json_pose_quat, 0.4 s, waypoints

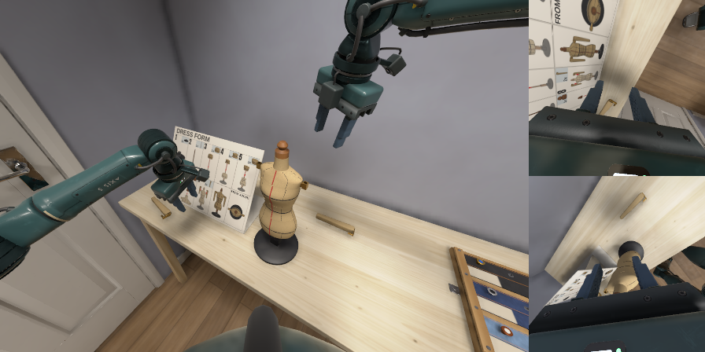R 497 -146 387, 24 2 -97, -85 -48 -22, 53. L 515 228 165, 20 1 -98, -90 40 -18, 46. Base. Camera 116 -1 558, 80 0 -60, -1 -100 0
{"right": {"position": [0.497, -0.146, 0.387], "rotation": [0.069, -0.854, 0.506, -0.097], "gripper": 0.053}, "left": {"position": [0.515, 0.228, 0.165], "rotation": [0.087, -0.547, 0.831, -0.053], "gripper": 0.046}, "base": [0.000, 0.000, 0.000]}

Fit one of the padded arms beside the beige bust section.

{"right": {"position": [0.510, -0.208, 0.375], "rotation": [0.112, -0.929, 0.318, -0.153], "gripper": 0.050}, "left": {"position": [0.575, 0.329, 0.097], "rotation": [0.237, -0.456, 0.854, 0.082]}}
